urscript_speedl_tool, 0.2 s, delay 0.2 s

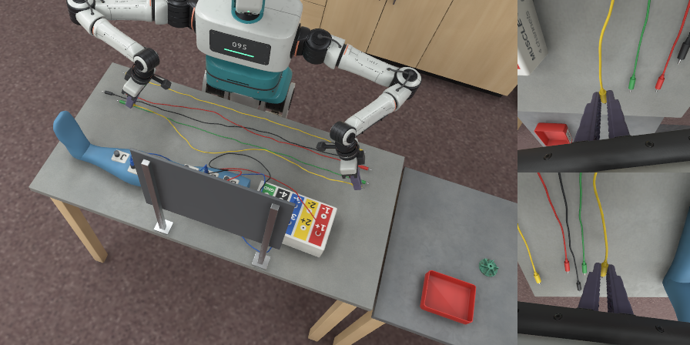R -347 1354 1016, -34 94 7, -40 -8 -91, 11. L 446 1372 730, 40 90 -18, 19 11 98, 11. Base. Camera 1449, 7 87 48, 100 -8 0

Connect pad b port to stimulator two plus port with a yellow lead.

speedl(in_tool([0.142, 0.036, -0.201, -0.02, 0.50, 0.26]), a=5) # right
rq_move(255) # right
speedl(in_tool([0.014, -0.093, -0.132, 0.04, 0.48, -0.38]), a=5) # left
rq_move(255) # left
set_base([0.000, 0.000, 0.00])
